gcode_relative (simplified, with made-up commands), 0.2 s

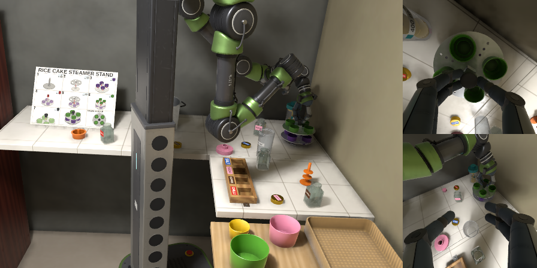R 431 -20 1246, 54 55 -64, 72 -70 0, 54, tips 0 -36 145, 12 35 147, -12 35 146. L 702 112 1025, 0 0 -100, 13 -99 0, 22, tips 0 19 144, 12 -19 146, -12 -19 146. Base. Camera -481 -1343 1708, 36 84 -41, 93 -37 8

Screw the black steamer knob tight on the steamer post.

T1 G91 G1 X0.0 Y0.0 Z0.0 A0.0 B0.0 C0.0 S54.5
T2 G91 G1 X-0.2 Y-0.1 Z-3.0 A0.0 B0.0 C0.0 S5.8
T2 M100 (thumb) 0.0 -3.0 -2.0
T2 M100 (index) 0.0 4.2 -2.1
T2 M100 (middle) 0.0 3.7 -1.7
